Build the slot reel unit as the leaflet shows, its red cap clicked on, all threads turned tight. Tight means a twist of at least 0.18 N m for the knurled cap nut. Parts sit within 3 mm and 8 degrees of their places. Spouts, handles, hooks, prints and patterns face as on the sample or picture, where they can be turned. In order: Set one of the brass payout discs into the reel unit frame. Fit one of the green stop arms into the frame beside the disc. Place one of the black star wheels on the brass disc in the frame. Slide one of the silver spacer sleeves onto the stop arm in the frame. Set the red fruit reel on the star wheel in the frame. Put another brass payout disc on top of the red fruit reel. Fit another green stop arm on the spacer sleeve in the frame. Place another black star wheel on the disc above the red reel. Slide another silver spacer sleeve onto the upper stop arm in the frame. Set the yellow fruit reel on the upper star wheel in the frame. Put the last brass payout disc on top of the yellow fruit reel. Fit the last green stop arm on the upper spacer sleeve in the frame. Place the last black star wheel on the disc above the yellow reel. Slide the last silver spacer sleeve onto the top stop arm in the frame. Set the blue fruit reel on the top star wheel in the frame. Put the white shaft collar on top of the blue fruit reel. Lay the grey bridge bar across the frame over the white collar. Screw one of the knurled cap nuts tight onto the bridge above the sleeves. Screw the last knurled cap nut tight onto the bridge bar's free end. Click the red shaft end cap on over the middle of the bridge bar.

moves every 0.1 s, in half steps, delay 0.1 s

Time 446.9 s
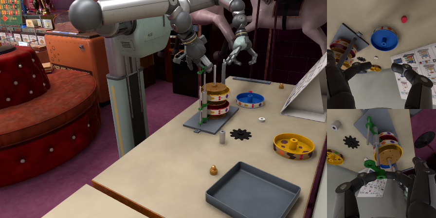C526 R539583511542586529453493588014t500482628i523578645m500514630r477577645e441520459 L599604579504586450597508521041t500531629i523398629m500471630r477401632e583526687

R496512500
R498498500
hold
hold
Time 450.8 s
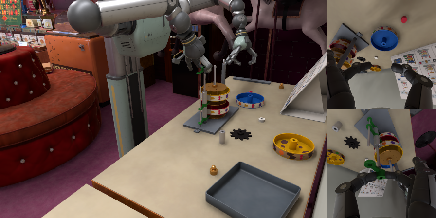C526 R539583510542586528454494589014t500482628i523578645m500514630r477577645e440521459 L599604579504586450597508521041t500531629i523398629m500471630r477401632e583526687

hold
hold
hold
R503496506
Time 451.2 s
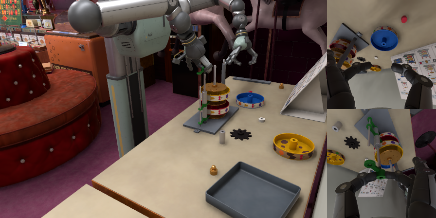C526 R539583510542586528454493589014t500482628i523578645m500513630r477577645e440521459 L599604579504586450597508521041t500531629i523398629m500471630r477401632e583526687

R509494509502500500500
R507494507
hold
hold
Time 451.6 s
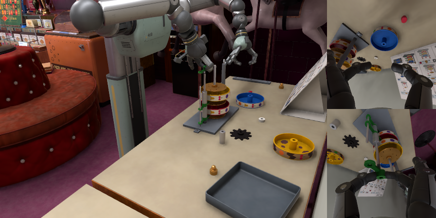C526 R540583511542586529454492588014t500482628i523578645m500513630r477577645e442521459 L599604579504586450597508521041t500531629i523398629m500471630r477401632e583526687

hold
hold
hold
R498502500
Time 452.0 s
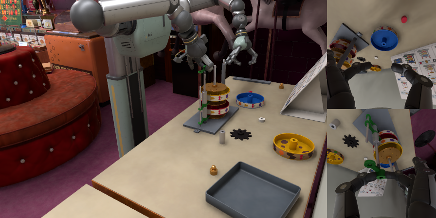C526 R540583511542586529454492588014t500482628i523578645m500513630r477577645e442521459 L599604579504586450597508521041t500531629i523398629m500471630r477401632e583526687

R498506500
R498508500
R498508502
R496510502
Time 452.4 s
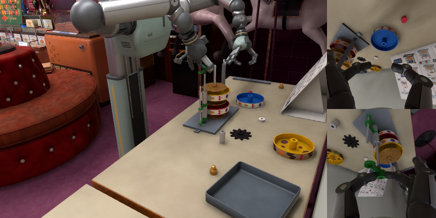C526 R541584511542586529454493588014t500482628i523578645m500514630r477577645e442521459 L599603579504586450597508521041t500531629i523398629m500471630r477401632e583526687

R498498500
hold
hold
hold
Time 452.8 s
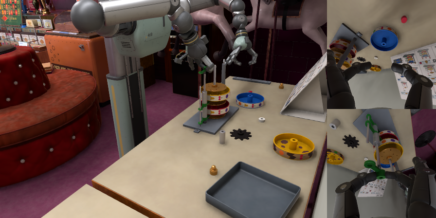C526 R541583511542586529454493588014t500482628i523578645m500514630r477577645e442521459 L600604579504587450597508521041t500531629i523398629m500471630r477401632e583526687

hold
hold
R494496501498500500500
R490494501
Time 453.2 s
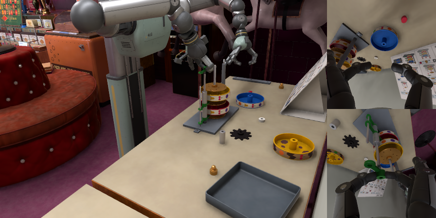C526 R540583511542586529454493588014t500482628i523578645m500514630r477577645e442521459 L599604579504586450597508521041t500531629i523398629m500471630r477401632e583526687

hold
R496496502
hold
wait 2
R498502500m500472477
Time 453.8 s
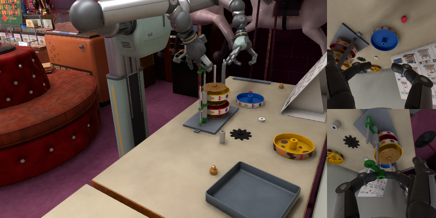C526 R539583511542586528454493589014t500482628i523578645m500513630r477577645e441521459 L599604579504586450597508521041t500531629i523398629m500471630r477401632e583526687

R498506500
R498508500
R498508502
R498498500500500500500
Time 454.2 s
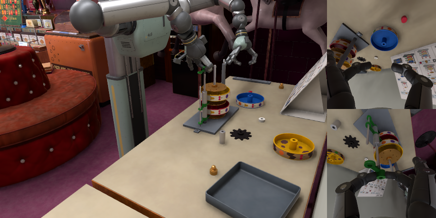C526 R540584511542586528454494588014t500482628i523578645m500514630r477577645e441521459 L599603579504586450597508521041t500531629i523398629m500471630r477401632e583526687

hold
hold
hold
hold
hold
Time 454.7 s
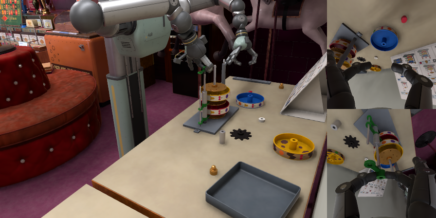C526 R540583511542586528454493588014t500482628i523578645m500513630r477577645e441521459 L599604579504586450597508521041t500531629i523398629m500471630r477401632e583526687

hold
R496496498500500502500
R494494496
R496494498
hold
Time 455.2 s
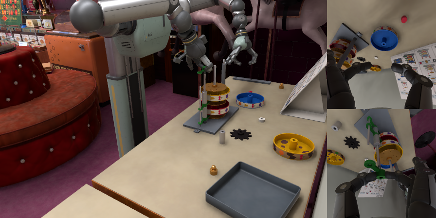C526 R539583510541587528454493588014t500482628i523578645m500513630r477577645e441521459 L599604579504586450597508521041t500531629i523398629m500471630r477401632e583526687

hold
hold
R498498500500500498500
R496500498500500496500
R496504498
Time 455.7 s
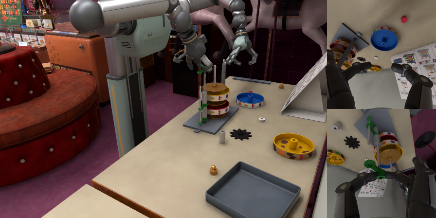C526 R539583510542586528454493588014t500482628i523578645m500513630r477577645e441521459 L599604579504586450597508521041t500531629i523398629m500471630r477401632e583526687

R496506498498500498500
R498508500
R498510502
R498508500
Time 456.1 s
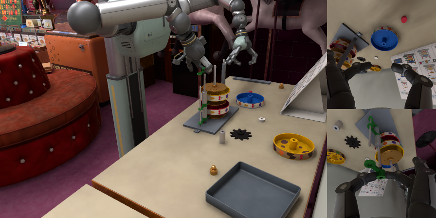C526 R539584510543586528454495589014t500482628i523578645m500513630r477577645e440522459 L599603579504586450597508521041t500531629i523398629m500471630r477401632e583526687

R498502500
hold
hold
R498516500500496500500
